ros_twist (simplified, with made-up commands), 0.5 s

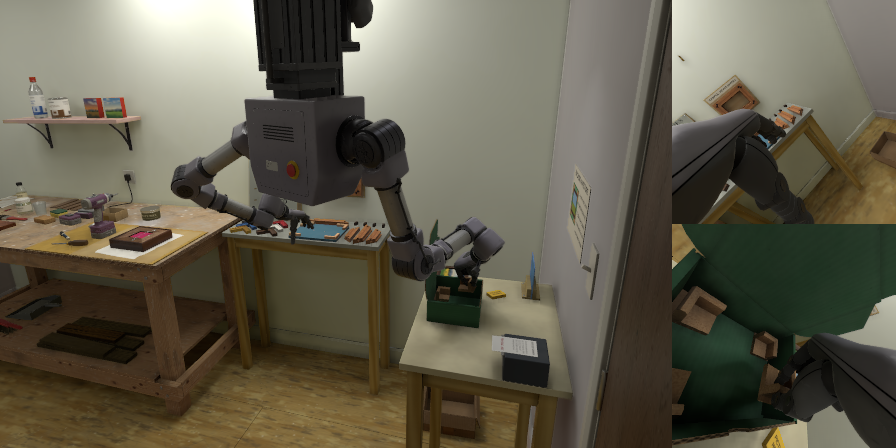R 525 -214 87, 40 -4 -91, 4 100 -3, 0, tips 15 35 124, 21 55 125, 5 45 63, -12 43 55, -28 40 51. L 319 430 173, 26 4 -97, -95 -17 -26, 96, tips 15 12 123, 26 -105 124, 5 -106 125, -16 -106 122, -40 -102 103. Base. Camera -806 -951 811, 65 68 -32, 71 -70 -4

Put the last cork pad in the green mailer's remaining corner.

right_twist: {linear: {x: -0.003, y: 0.001, z: -0.087}, angular: {x: 0.00, y: 0.00, z: 0.02}}
right_gripper: {position: 0.000}
right_thumb: {thumb_x: 0.000, thumb_y: 0.000, thumb_z: 0.000}
right_index: {index_x: 0.000, index_y: 0.000, index_z: 0.000}
right_middle: {middle_x: 0.000, middle_y: 0.000, middle_z: 0.000}
right_ring: {ring_x: 0.000, ring_y: 0.000, ring_z: 0.000}
right_little: {little_x: 0.000, little_y: 0.000, little_z: 0.000}
left_twist: {linear: {x: 0.000, y: 0.000, z: 0.000}, angular: {x: 0.00, y: 0.00, z: 0.00}}
left_gripper: {position: 0.096}
left_thumb: {thumb_x: 0.000, thumb_y: 0.000, thumb_z: 0.000}
left_index: {index_x: 0.000, index_y: 0.000, index_z: 0.000}
left_middle: {middle_x: 0.000, middle_y: 0.000, middle_z: 0.000}
left_ring: {ring_x: 0.000, ring_y: 0.000, ring_z: 0.000}
left_little: {little_x: 0.000, little_y: 0.000, little_z: 0.000}
cmd_vel: {linear: {x: 0.000, y: 0.000}, angular: {z: 0.000}}
